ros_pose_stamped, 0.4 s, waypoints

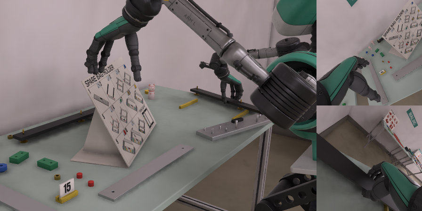R 567 -514 27, -12 1 -99, -25 -97 2, 40, tips 15 17 125, 21 72 126, 4 73 125, -13 73 122, -28 68 109. L 385 524 358, 1 1 -100, -100 -1 -1, 96, tips 15 10 124, 21 -103 125, 4 -104 125, -12 -104 122, -27 -100 104. Base. Camera -215 1241 569, 53 -79 -30, -82 -57 4
right_pose: {position: {x: 0.5674, y: -0.5139, z: 0.0271}, orientation: {x: 0.990, y: -0.126, z: -0.061, w: 0.000}}
right_gripper: {position: 0.0399}
right_thumb: {thumb_x: 0.0152, thumb_y: 0.0175, thumb_z: 0.1247}
right_index: {index_x: 0.0213, index_y: 0.0723, index_z: 0.1256}
right_middle: {middle_x: 0.0043, middle_y: 0.0725, middle_z: 0.1252}
right_ring: {ring_x: -0.0126, ring_y: 0.0728, ring_z: 0.1219}
right_little: {little_x: -0.0275, little_y: 0.0682, little_z: 0.1090}
left_pose: {position: {x: 0.3851, y: 0.5243, z: 0.3575}, orientation: {x: -0.710, y: 0.705, z: 0.001, w: 0.006}}
left_gripper: {position: 0.0960}
left_thumb: {thumb_x: 0.0147, thumb_y: 0.0098, thumb_z: 0.1237}
left_index: {index_x: 0.0212, index_y: -0.1032, index_z: 0.1250}
left_middle: {middle_x: 0.0039, middle_y: -0.1039, middle_z: 0.1255}
left_ring: {ring_x: -0.0125, ring_y: -0.1039, ring_z: 0.1216}
left_little: {little_x: -0.0271, little_y: -0.1004, little_z: 0.1044}
base: {forward: 0.0000, left: 0.0000, turn_left: 0.000}

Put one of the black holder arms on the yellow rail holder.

right_pose: {position: {x: 0.5677, y: -0.5135, z: 0.0257}, orientation: {x: 0.992, y: -0.124, z: -0.030, w: -0.001}}
right_gripper: {position: 0.0392}
right_thumb: {thumb_x: 0.0152, thumb_y: 0.0165, thumb_z: 0.1246}
right_index: {index_x: 0.0211, index_y: 0.0724, index_z: 0.1256}
right_middle: {middle_x: 0.0043, middle_y: 0.0726, middle_z: 0.1252}
right_ring: {ring_x: -0.0126, ring_y: 0.0729, ring_z: 0.1219}
right_little: {little_x: -0.0274, little_y: 0.0680, little_z: 0.1090}
left_pose: {position: {x: 0.3849, y: 0.5247, z: 0.3574}, orientation: {x: -0.709, y: 0.705, z: 0.001, w: 0.006}}
left_gripper: {position: 0.0959}
left_thumb: {thumb_x: 0.0147, thumb_y: 0.0098, thumb_z: 0.1242}
left_index: {index_x: 0.0211, index_y: -0.1034, index_z: 0.1255}
left_middle: {middle_x: 0.0039, middle_y: -0.1034, middle_z: 0.1254}
left_ring: {ring_x: -0.0125, ring_y: -0.1039, ring_z: 0.1215}
left_little: {little_x: -0.0277, little_y: -0.1031, little_z: 0.1028}
